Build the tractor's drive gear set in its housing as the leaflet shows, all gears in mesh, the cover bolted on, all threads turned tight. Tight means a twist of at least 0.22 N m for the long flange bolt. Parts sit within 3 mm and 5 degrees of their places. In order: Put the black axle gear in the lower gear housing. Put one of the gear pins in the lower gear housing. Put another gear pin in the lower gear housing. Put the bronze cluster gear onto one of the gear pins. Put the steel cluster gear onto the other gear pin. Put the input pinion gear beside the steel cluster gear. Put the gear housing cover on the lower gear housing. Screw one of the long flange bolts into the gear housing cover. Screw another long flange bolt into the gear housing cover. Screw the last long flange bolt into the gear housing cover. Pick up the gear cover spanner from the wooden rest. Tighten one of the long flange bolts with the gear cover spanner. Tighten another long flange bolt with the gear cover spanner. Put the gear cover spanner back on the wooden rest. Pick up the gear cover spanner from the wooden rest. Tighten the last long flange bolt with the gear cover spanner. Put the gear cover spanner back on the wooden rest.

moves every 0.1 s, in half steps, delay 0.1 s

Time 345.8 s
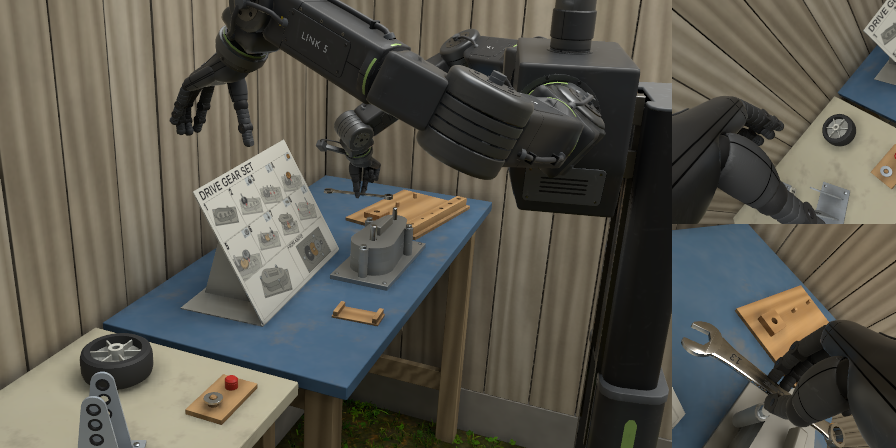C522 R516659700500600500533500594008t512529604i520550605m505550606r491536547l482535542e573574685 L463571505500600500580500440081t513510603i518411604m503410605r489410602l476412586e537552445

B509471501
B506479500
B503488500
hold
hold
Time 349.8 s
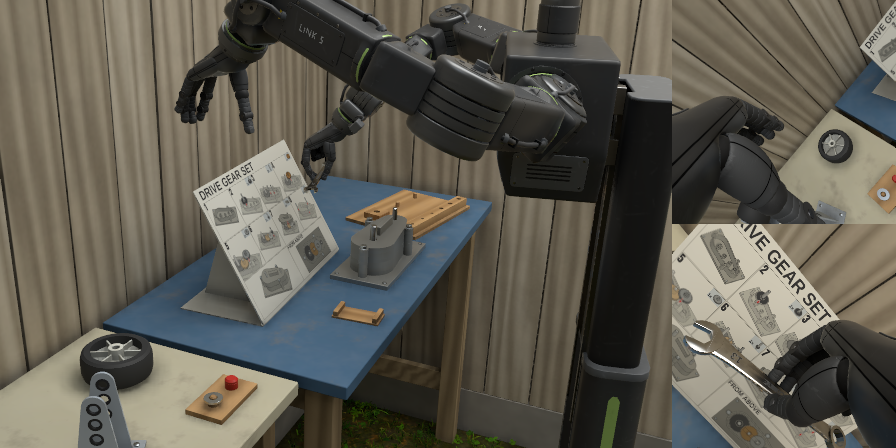C522 R493633650500600501401500516008t512529604i520550605m505549606r491536547l482535542e566562697 L462571518500600500580500440081t513510603i518411604m503410605r489410602l476412586e535551460

R479472435499450501500e464474478
R481472437500454500500
R482474441500466500500
R486478448
R492484464
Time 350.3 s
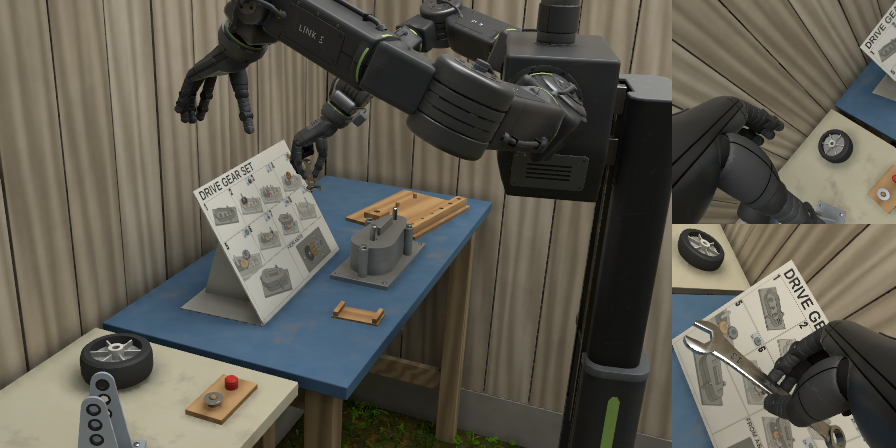C522 R489629638500600501401500485008t512529604i520550605m505549606r491536547l482535542e559557693 L462571518500600500580500440081t513510603i518411604m503410605r489410602l476412586e536551460

hold
hold
R501498499
hold
hold
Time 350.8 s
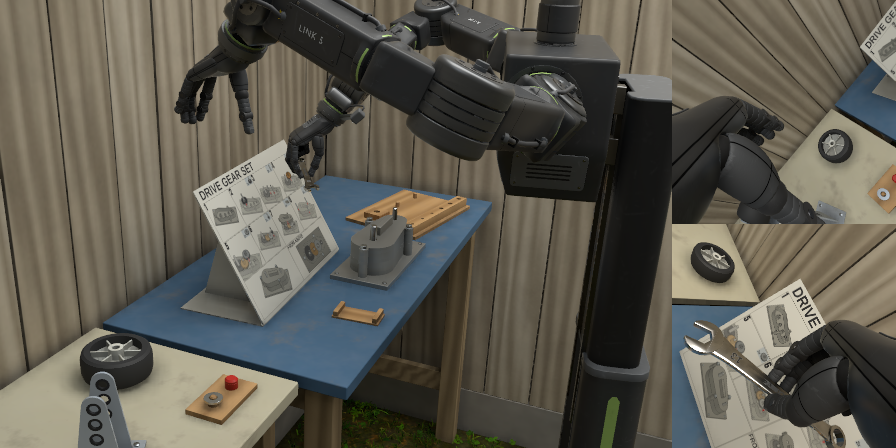C522 R487627633500600501402500480008t512529604i520550605m505549606r491536547l482535542e556556691 L462572518500600500580500440081t513510603i518411604m503410605r489410602l476412586e536551460

R508508500499484501500
R514516501499468501500
R518524500499456501500e516516512
R520526501499450501500e515518511
R520528501499448501500e511522509
